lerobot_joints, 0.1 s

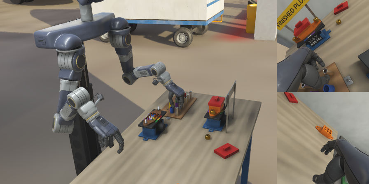R joints 89 25 -51 116 40 -95 -19, 383 -393 1007, 0 0 -100, 100 1 0, 69, tips 15 5 125, 24 88 126, 6 89 126, -10 40 66, -21 39 60. L joints 92 22 -106 117 8 -74 23, 426 199 917, 0 0 -100, -100 -1 0, 15, tips 15 -26 124, 15 -67 126, 6 -43 75, -10 -40 66, -21 -39 60. Torso joints 666. Base. Camera 992 -1176 1668, -47 79 -40, 87 48 -7
{"right_j1.pos": 89.4, "right_j2.pos": 24.9, "right_j3.pos": -50.9, "right_j4.pos": 116.2, "right_j5.pos": 40.1, "right_j6.pos": -95.2, "right_j7.pos": -19.4, "right_grip.pos": 72, "right_thumb_x.pos": 15.0, "right_thumb_y.pos": 4.8, "right_thumb_z.pos": 124.5, "right_index_x.pos": 24.0, "right_index_y.pos": 88.4, "right_index_z.pos": 125.7, "right_middle_x.pos": 6.5, "right_middle_y.pos": 88.6, "right_middle_z.pos": 125.6, "right_ring_x.pos": -10.1, "right_ring_y.pos": 40.2, "right_ring_z.pos": 65.7, "right_little_x.pos": -21.1, "right_little_y.pos": 38.9, "right_little_z.pos": 59.8, "left_j1.pos": 92.1, "left_j2.pos": 22.4, "left_j3.pos": -106.1, "left_j4.pos": 116.5, "left_j5.pos": 8.3, "left_j6.pos": -74.2, "left_j7.pos": 23.1, "left_grip.pos": 15, "left_thumb_x.pos": 15.1, "left_thumb_y.pos": -25.7, "left_thumb_z.pos": 124.3, "left_index_x.pos": 15.4, "left_index_y.pos": -67.5, "left_index_z.pos": 125.5, "left_middle_x.pos": 6.3, "left_middle_y.pos": -43.4, "left_middle_z.pos": 74.8, "left_ring_x.pos": -9.9, "left_ring_y.pos": -40.0, "left_ring_z.pos": 65.9, "left_little_x.pos": -21.3, "left_little_y.pos": -39.1, "left_little_z.pos": 59.8, "t1.pos": 666.4, "forward.pos": 0.0, "left.pos": 0.0, "turn_left.pos": 0.0}

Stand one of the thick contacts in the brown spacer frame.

{"right_j1.pos": 89.4, "right_j2.pos": 24.9, "right_j3.pos": -50.9, "right_j4.pos": 116.1, "right_j5.pos": 40.1, "right_j6.pos": -95.2, "right_j7.pos": -19.4, "right_grip.pos": 72, "right_thumb_x.pos": 14.9, "right_thumb_y.pos": 4.7, "right_thumb_z.pos": 124.6, "right_index_x.pos": 24.0, "right_index_y.pos": 88.6, "right_index_z.pos": 125.7, "right_middle_x.pos": 6.4, "right_middle_y.pos": 88.8, "right_middle_z.pos": 125.7, "right_ring_x.pos": -10.2, "right_ring_y.pos": 40.2, "right_ring_z.pos": 65.8, "right_little_x.pos": -21.5, "right_little_y.pos": 38.9, "right_little_z.pos": 60.0, "left_j1.pos": 93.8, "left_j2.pos": 23.0, "left_j3.pos": -108.6, "left_j4.pos": 115.3, "left_j5.pos": 7.9, "left_j6.pos": -72.1, "left_j7.pos": 23.9, "left_grip.pos": 15, "left_thumb_x.pos": 15.0, "left_thumb_y.pos": -26.3, "left_thumb_z.pos": 124.0, "left_index_x.pos": 15.3, "left_index_y.pos": -67.5, "left_index_z.pos": 125.6, "left_middle_x.pos": 6.0, "left_middle_y.pos": -43.2, "left_middle_z.pos": 74.4, "left_ring_x.pos": -10.0, "left_ring_y.pos": -40.4, "left_ring_z.pos": 66.2, "left_little_x.pos": -21.0, "left_little_y.pos": -39.1, "left_little_z.pos": 59.9, "t1.pos": 666.5, "forward.pos": -0.2, "left.pos": 0.0, "turn_left.pos": 0.0}
